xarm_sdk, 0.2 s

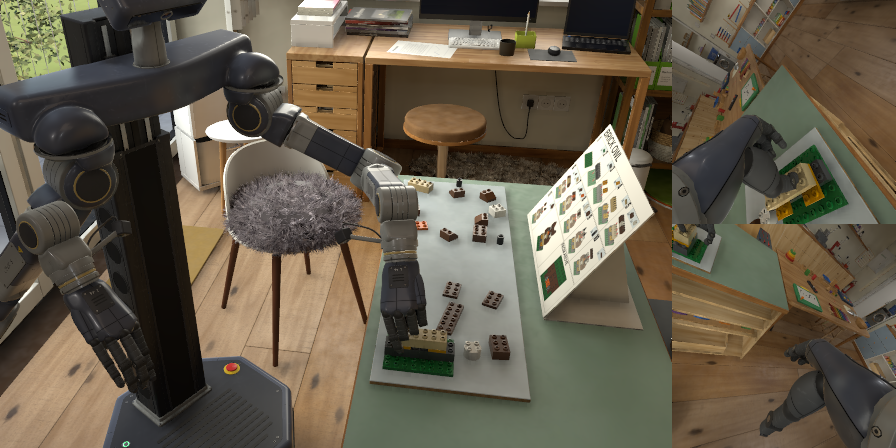R 333 -330 895, 0 0 -100, 100 1 0, 96, tips 15 -12 123, 21 106 124, 4 106 125, -13 107 122, -28 104 102. L 594 54 834, 17 10 -98, -52 85 0, 25, tips 14 -19 124, 15 -74 125, 6 -43 74, -10 -40 66, -21 -39 59. Base. Camera 1083 -692 1601, -56 65 -51, 76 65 0
right.set_servo_cartesian([332.6, -329.9, 895.3, 180.0, 0.0, 90.4])
right.set_gripper_position(850)
right.move_thumb(15.0, -12.0, 123.1)
right.move_index(21.1, 105.6, 124.2)
right.move_middle(4.0, 106.3, 125.3)
right.move_ring(-12.5, 106.7, 121.6)
right.move_little(-28.1, 104.4, 102.2)
left.set_servo_cartesian([593.8, 54.3, 834.5, 179.8, 11.4, -148.7])
left.set_gripper_position(222)
left.move_thumb(14.0, -18.6, 124.1)
left.move_index(15.1, -73.9, 125.3)
left.move_middle(6.5, -43.4, 74.4)
left.move_ring(-10.0, -40.0, 66.0)
left.move_little(-21.4, -39.0, 59.3)
base.move(0.0, 0.0, 0.0)

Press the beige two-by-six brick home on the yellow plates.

right.set_servo_cartesian([333.5, -329.7, 894.8, 180.0, 0.0, 90.4])
left.set_servo_cartesian([595.8, 56.8, 814.7, 179.7, 11.1, -148.8])
left.set_gripper_position(214)
left.move_thumb(15.6, -19.2, 124.4)
left.move_index(15.1, -73.4, 125.2)
left.move_middle(5.7, -43.3, 74.5)
left.move_ring(-10.1, -39.9, 65.1)
left.move_little(-20.7, -39.1, 59.4)
base.move(0.0, 0.1, 0.0)
